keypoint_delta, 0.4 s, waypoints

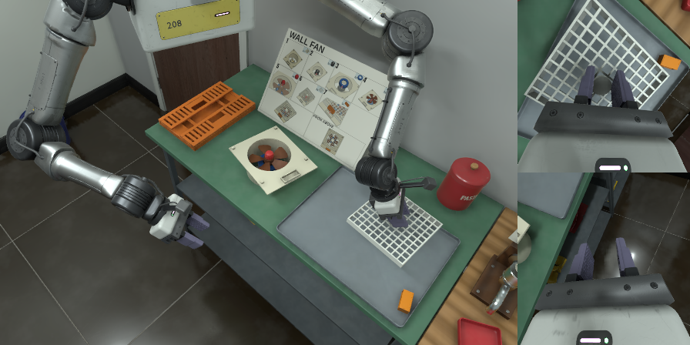R -141 790 456, 75 64 -17, -22 -1 -98, 38. L 373 846 541, 53 83 -19, -33 0 -94, 29. Base. Camera 958, 0 77 63, 100 0 0

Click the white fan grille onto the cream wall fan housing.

R500500500 L370451567498500502498500485 B500500500
